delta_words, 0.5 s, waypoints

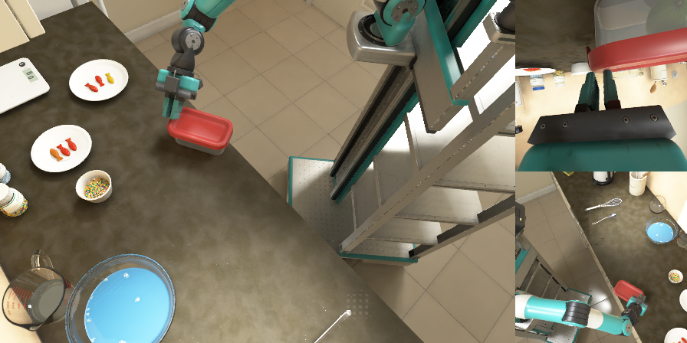R -172 697 550, -22 65 -73, 96 0 -29, 11. Camera 1696, 7 87 48, 100 -8 0

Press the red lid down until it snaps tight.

R up 4 close 11
